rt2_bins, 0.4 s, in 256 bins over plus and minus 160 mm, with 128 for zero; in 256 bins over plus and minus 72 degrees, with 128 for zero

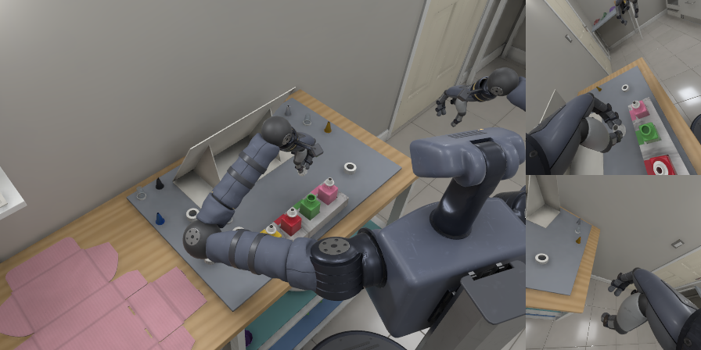R 490 -351 1112, 0 0 -100, 100 9 0, 41, tips 15 19 124, 24 75 126, 6 75 126, -10 40 66, -21 39 59. L 444 142 1095, -4 -4 -100, -61 79 0, 7, tips 15 -33 124, 24 -54 125, 6 -56 126, -10 -43 56, -22 -41 51. Base. Camera -324 512 1985, 64 -21 -74, -31 -95 1

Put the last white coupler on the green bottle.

0 128 128 128 128 128 128 146 128 128 128 128 128 128 128 128 128 128 128 128 128 128 128 114 113 80 118 141 127 255 128 128 128 128 128 128 128 128 128 128 128 128 128 128 128 128 128 128
